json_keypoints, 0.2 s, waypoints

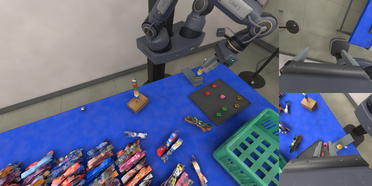R 455 -172 175, -30 -40 -87, -81 59 0, 21. L 406 400 323, 0 0 -100, 0 -100 0, 110. Base. Camera 698 -641 607, -54 25 -80, 51 86 -8
{"right": {"points": [490.8, -123.4, 278.4, 471.4, -183.8, 174.5, 438.8, -159.8, 174.6]}, "left": {"points": [406.6, 400.5, 442.7, 406.3, 335.3, 322.8, 406.3, 465.3, 322.6]}, "base": [0.0, 0.0, 0.000]}

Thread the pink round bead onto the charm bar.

{"right": {"points": [478.3, -112.6, 295.6, 466.7, -174.5, 191.8, 434.2, -157.7, 191.9]}, "left": {"points": [406.4, 400.5, 442.7, 406.3, 335.4, 322.8, 406.3, 465.4, 322.7]}, "base": [-0.1, -0.2, 0.000]}
